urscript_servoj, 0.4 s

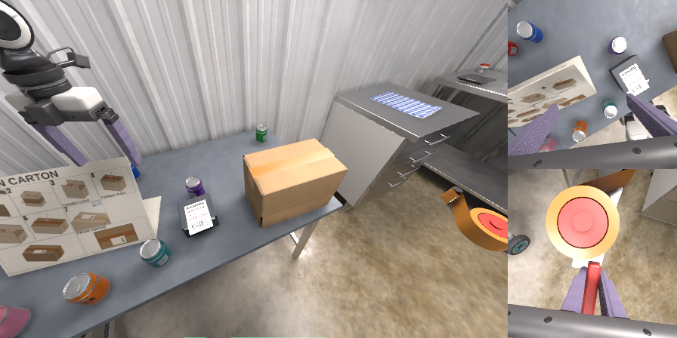R joints 74 91 -91 52 112 -73 -77, 308 -735 893, 16 9 -98, 54 -84 1, 22. L joints 100 62 -81 95 96 -107 34, 457 359 1084, 0 0 -100, 0 -100 0, 128. Torso joints 395. Base. Head 0 46. Camera 147 -1 1366, 70 0 -71, 0 -100 0
servoj([1.2831, 1.5909, -1.5962, 0.9000, 1.9505, -1.2802, -1.3366]) # right
rq_move(212) # right
servoj([1.7412, 1.0744, -1.4134, 1.6495, 1.6785, -1.8699, 0.5987]) # left
rq_move(1) # left
set_torso([0.395])
set_base([0.000, 0.000, 0.0000])
set_head([-0.0012, 0.7964])

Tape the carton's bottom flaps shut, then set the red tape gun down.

servoj([1.2848, 1.5882, -1.5928, 0.8892, 1.9609, -1.2908, -1.3540]) # right
rq_move(255) # right
servoj([1.7437, 1.0855, -1.4103, 1.6630, 1.6820, -1.8723, 0.6023]) # left
set_base([0.075, 0.004, 0.1160])
set_head([-0.0002, 0.7977])
